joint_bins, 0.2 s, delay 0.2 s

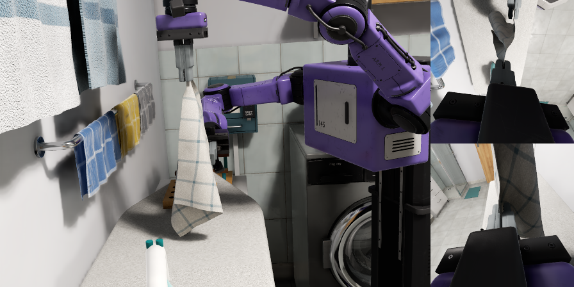R joints 82 42 89 113 -121 -6 26, 513 79 320, 36 92 -14, 93 -36 0, 6. L joints 139 7 46 45 15 -132 -46, 566 132 516, 0 0 -100, -86 51 0, 2. Torso joints 733. Base. Camera 852 1120 612, -32 -92 -23, -94 34 -7

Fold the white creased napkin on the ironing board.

181 122 87 131 197 129 92 14 129 132 127 134 126 133 127 0 128 128 128 128
